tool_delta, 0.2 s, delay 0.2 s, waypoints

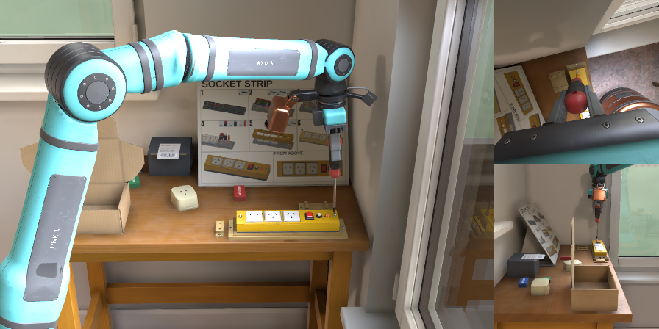R 205 698 1383, 10 99 0, 2 -1 -100, 31. Base. Camera 918, 0 47 88, 100 0 0

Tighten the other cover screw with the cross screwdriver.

R499500508498500547491 B500500500
